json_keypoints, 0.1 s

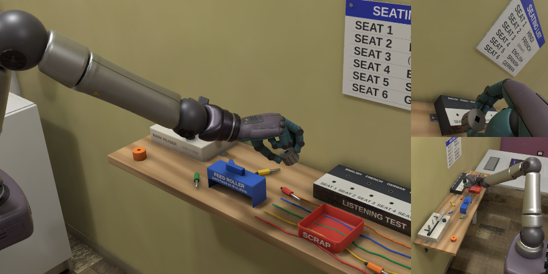R 617 -371 134, 46 -24 -86, 74 -43 52, 30, tips 15 25 124, 23 70 125, 6 70 125, -10 42 56, -22 42 51. Base. Camera -115 -1101 701, 52 72 -45, 79 -61 -8
{"arm": {"points": [562.3, -342.0, 236.3, 598.7, -360.0, 120.7, 635.6, -381.1, 146.3], "thumb": [14.8, 25.1, 123.9], "index": [23.3, 70.0, 125.2], "middle": [6.4, 69.5, 124.7], "ring": [-10.0, 42.0, 56.0], "little": [-21.8, 41.5, 50.8]}, "base": [0.0, 0.0, 0.000]}

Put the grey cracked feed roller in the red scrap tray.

{"arm": {"points": [571.3, -419.2, 237.5, 596.7, -434.5, 120.0, 622.4, -453.7, 133.2], "thumb": [15.4, 38.1, 121.0], "index": [22.5, 63.9, 124.1], "middle": [6.0, 63.9, 123.2], "ring": [-10.2, 42.2, 55.9], "little": [-21.3, 41.1, 51.0]}, "base": [0.1, 0.1, 0.000]}
